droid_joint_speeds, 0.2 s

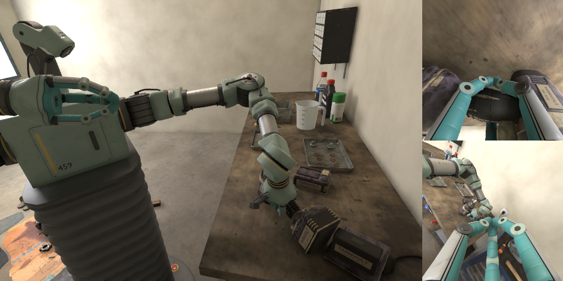R joints 89 18 -43 136 -133 79 -73, 334 115 484, 23 95 -23, 97 -20 13, 0, tips 0 -8 148, 6 4 148, -6 4 148. L joints 106 65 -130 99 -125 97 -148, 413 501 51, -17 27 -95, -88 -47 2, 17, tips 0 7 146, 5 -1 146, -31 -22 147. Torso joints 422. Camera 803 83 596, -79 40 -45, 50 86 -11

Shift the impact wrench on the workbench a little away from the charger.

[-0.28, -0.09, -0.24, 0.06, -0.21, 0.27, 0.39, 1.00, 0.000, 0.000, 0.000, 0.000, 0.000, 0.000, 0.000, 0.000, 0.000, 0.17, -0.25, -0.02, 0.25, -0.08, 0.45, 0.48, 0.88, 0.000, 0.000, 0.000, 0.000, 0.000, 0.000, 0.000, 0.000, 0.000, 0.004]
